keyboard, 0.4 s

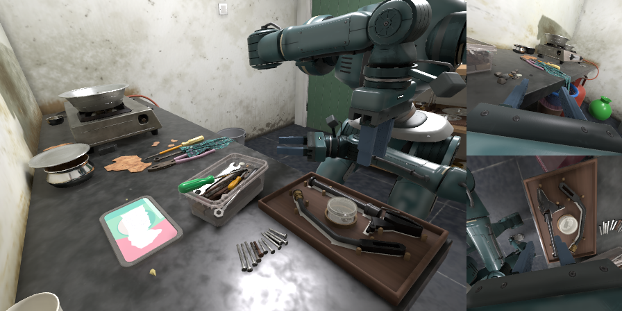R 233 208 387, -1 100 0, -82 -1 -57, 40. L 121 299 658, -97 -1 25, 25 -1 97, 62. Base. Camera 330, -4 44 90, 100 9 0

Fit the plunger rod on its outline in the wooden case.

R> d8 r15 s3
